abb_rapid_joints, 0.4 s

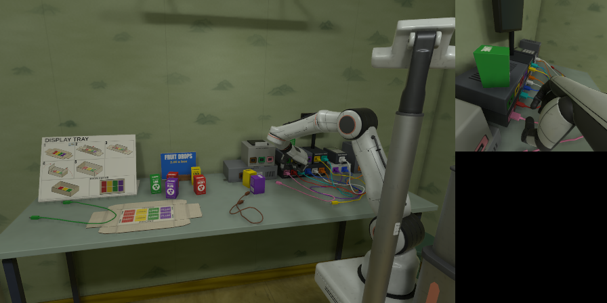R joints -18 25 87 -71 81 114, 735 35 892, 42 -3 -91, -4 -100 1, 10, tips 24 44 155, 25 90 157, 9 61 105, -14 57 93, -31 56 80. Torso joints 344. Base. Camera -563 670 1391, 94 -21 -27, -21 -98 1
MoveAbsJ [-17.7,25.0,87.4,-71.0,80.6,114.3], vmax, fine, tool0;
g_MoveTo 10.0;
Set_thumb [23.9,44.4,154.6];
Set_index [24.6,90.1,157.0];
Set_middle [9.0,61.3,104.7];
Set_ring [-14.0,57.4,92.7];
Set_little [-30.5,55.7,80.1];
Set_torso [344.3];
Set_base [0.0,0.0,0.0];

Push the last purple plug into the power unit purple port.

MoveAbsJ [-17.6,23.8,88.8,-70.4,79.7,114.3], vmax, fine, tool0;
g_MoveTo 10.1;
Set_thumb [23.6,44.5,154.6];
Set_index [24.7,90.0,156.9];
Set_middle [9.0,61.5,105.0];
Set_ring [-14.0,57.5,94.0];
Set_little [-30.4,55.6,84.1];
Set_base [0.1,0.0,0.0];
